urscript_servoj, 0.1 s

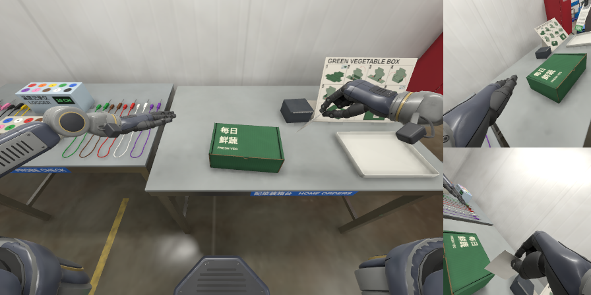R joints 94 90 -75 109 121 -39 -28, 481 -287 300, 44 28 -85, 71 47 52, 0, tips 15 43 123, 16 53 125, 6 45 63, -10 43 56, -22 42 51. L joints 75 91 -93 104 109 -39 -4, 492 212 174, 5 -32 -95, -87 46 -20, 29, tips 55 -104 74, 26 -141 100, 4 -154 102, -18 -145 97, -40 -123 85. Torso joints 511. Base. Head 0 50. Camera 110 0 588, 64 0 -77, 0 -100 0
servoj([1.6447, 1.5727, -1.3133, 1.9028, 2.1189, -0.6829, -0.4913]) # right
rq_move(255) # right
set_thumb([0.015, 0.043, 0.123]) # right
set_index([0.016, 0.053, 0.125]) # right
set_middle([0.006, 0.045, 0.063]) # right
set_ring([-0.010, 0.043, 0.056]) # right
set_little([-0.022, 0.042, 0.051]) # right
servoj([1.3150, 1.5930, -1.6180, 1.8209, 1.8951, -0.6762, -0.0777]) # left
rq_move(178) # left
set_thumb([0.055, -0.104, 0.074]) # left
set_index([0.026, -0.141, 0.100]) # left
set_middle([0.004, -0.154, 0.102]) # left
set_ring([-0.018, -0.145, 0.097]) # left
set_little([-0.040, -0.123, 0.085]) # left
set_torso([0.511])
set_base([0.000, 0.000, 0.0000])
set_head([0.0005, 0.8715])

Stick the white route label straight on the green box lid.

servoj([1.6660, 1.5992, -1.2927, 1.9697, 2.1234, -0.6992, -0.4380]) # right
set_thumb([0.017, 0.053, 0.119]) # right
set_index([0.019, 0.041, 0.119]) # right
set_little([-0.021, 0.042, 0.051]) # right
servoj([1.3134, 1.5920, -1.6201, 1.8198, 1.8932, -0.6747, -0.0773]) # left
rq_move(179) # left
set_index([0.027, -0.144, 0.096]) # left
set_base([0.000, 0.000, 0.0002])
set_head([0.0000, 0.8694])
